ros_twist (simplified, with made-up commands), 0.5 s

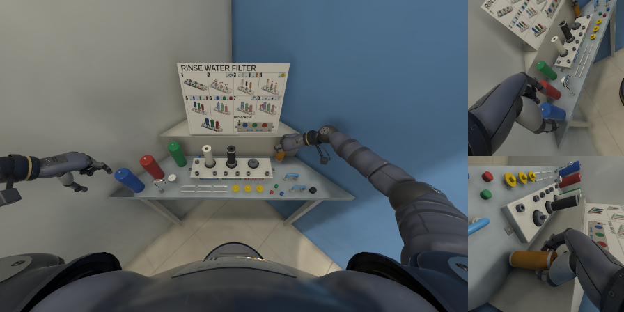R 606 -251 110, 49 8 -87, -17 99 0, 33, tips 15 22 124, 23 71 125, 6 71 125, -10 41 57, -21 41 52. L 349 444 281, 0 0 -100, -78 62 0, 43, tips 15 -8 125, 15 -86 126, 6 -44 74, -10 -40 66, -21 -39 60. Base. Head 0 55. Camera 123 0 737, 57 0 -82, 0 -100 0

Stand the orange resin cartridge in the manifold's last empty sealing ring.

right_twist: {linear: {x: -0.040, y: 0.048, z: 0.128}, angular: {x: 0.00, y: 0.01, z: -0.21}}
right_gripper: {position: 0.019}
right_thumb: {thumb_x: 0.000, thumb_y: 0.000, thumb_z: 0.000}
right_index: {index_x: 0.000, index_y: 0.000, index_z: 0.000}
right_middle: {middle_x: 0.000, middle_y: 0.000, middle_z: 0.000}
right_ring: {ring_x: 0.000, ring_y: 0.002, ring_z: -0.002}
right_little: {little_x: 0.000, little_y: 0.000, little_z: 0.000}
left_twist: {linear: {x: 0.000, y: 0.000, z: 0.000}, angular: {x: 0.00, y: 0.00, z: 0.00}}
left_gripper: {position: 0.042}
left_thumb: {thumb_x: 0.000, thumb_y: 0.000, thumb_z: 0.000}
left_index: {index_x: 0.000, index_y: 0.000, index_z: 0.000}
left_middle: {middle_x: 0.000, middle_y: 0.000, middle_z: 0.000}
left_ring: {ring_x: 0.000, ring_y: 0.000, ring_z: 0.000}
left_little: {little_x: 0.000, little_y: 0.000, little_z: 0.000}
cmd_vel: {linear: {x: 0.000, y: 0.000}, angular: {z: 0.000}}
head: {pan: 0.00, tilt: 0.00}
